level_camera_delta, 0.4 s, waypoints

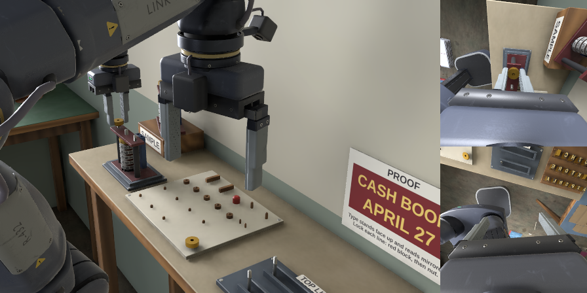R -10 267 555, 0 100 0, 78 0 -62, 110. L -240 448 1170, 0 100 0, 84 0 54, 24. Camera 567, 0 41 91, 100 0 0

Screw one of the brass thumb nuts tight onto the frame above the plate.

R500500500500500500500 L500503500500521500476
